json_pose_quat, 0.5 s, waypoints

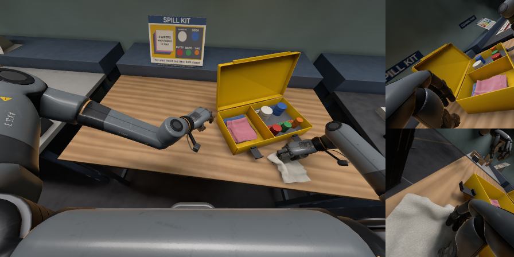R 379 -489 22, -1 1 -100, 12 99 0, 44, tips 17 17 123, 26 77 124, 6 77 124, -13 40 67. L 472 -61 192, 34 -28 -90, -67 59 -44, 24, tips 17 -27 124, 25 -66 125, 6 -67 124, -13 -40 66. Base. Head 0 55. Camera 122 0 658, 57 0 -82, 0 -100 0
{"right": {"position": [0.379, -0.489, 0.022], "rotation": [0.004, -0.061, -0.998, -0.002], "gripper": 0.044, "thumb": [0.017, 0.017, 0.123], "index": [0.026, 0.077, 0.124], "middle": [0.006, 0.077, 0.124], "ring": [-0.013, 0.040, 0.067]}, "left": {"position": [0.472, -0.061, 0.192], "rotation": [0.097, -0.402, 0.888, -0.202], "gripper": 0.024, "thumb": [0.017, -0.027, 0.124], "index": [0.025, -0.066, 0.125], "middle": [0.006, -0.067, 0.124], "ring": [-0.013, -0.040, 0.066]}, "base": [0.000, 0.000, 0.000], "head": [0.001, 0.961]}

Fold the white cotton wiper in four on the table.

{"right": {"position": [0.377, -0.487, 0.020], "rotation": [0.004, -0.078, -0.997, -0.003], "gripper": 0.045, "index": [0.026, 0.078, 0.125], "middle": [0.006, 0.077, 0.125]}}
